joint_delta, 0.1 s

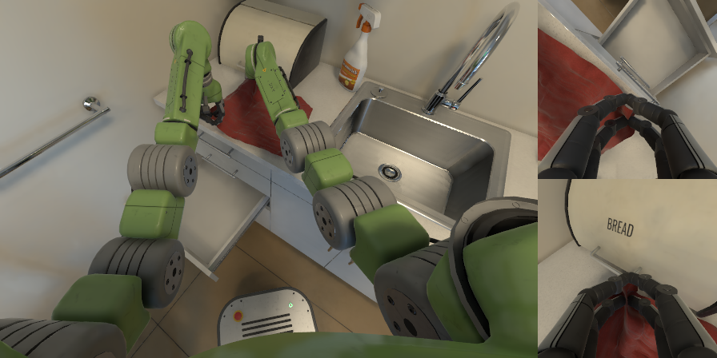R joints -9 60 10 33 151 61 -84, 894 -109 985, 78 -5 -62, -13 -99 -9, 0, tips 19 -2 147, 18 6 148, -18 6 147, -18 -10 146. L joints -13 46 43 24 46 -131 -31, 693 71 969, 14 0 -99, 1 100 0, 0, tips 18 3 147, 18 -5 148, -18 -6 147, -18 8 147. Torso joints 634. Camera 105 -12 1467, 53 -10 -84, -17 -98 0

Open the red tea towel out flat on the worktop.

R494508495488489507495500t500533475i500451458m500456463r500545465 L509518481486512491469501t500466475i500548458m500546462r500454463
